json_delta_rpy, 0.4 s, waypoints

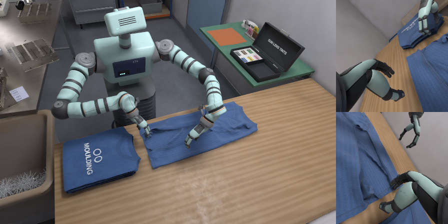R 484 -29 86, 0 0 -100, 87 49 0, 47, tips 13 10 104, 18 69 105, 4 69 105. L 663 166 147, 3 -8 -100, -37 92 -8, 46, tips 13 -10 104, 18 -69 105, 4 -69 105. Base. Camera 1125 -154 985, -61 25 -75, 35 94 3

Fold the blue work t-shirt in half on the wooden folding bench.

{"right": {"position": {"x": -22.0, "y": 24.4, "z": -6.4}, "rotation": {"roll": 0.2, "pitch": 0.6, "yaw": 26.8}, "grip": 0.59, "thumb": {"thumb_x": 0.1, "thumb_y": -0.4, "thumb_z": 0.0}, "index": {"index_x": -0.1, "index_y": 0.0, "index_z": -0.3}, "middle": {"middle_x": 0.1, "middle_y": -0.5, "middle_z": -0.3}}, "left": {"position": {"x": -33.6, "y": -125.0, "z": -51.9}, "rotation": {"roll": 3.7, "pitch": 1.4, "yaw": -12.0}, "thumb": {"thumb_x": 0.2, "thumb_y": 0.2, "thumb_z": 0.0}, "index": {"index_x": 0.0, "index_y": -0.3, "index_z": 0.0}, "middle": {"middle_x": 0.0, "middle_y": 0.1, "middle_z": 0.0}}, "base": {"forward": 0.0, "left": -0.1, "turn_left": 0.0}}
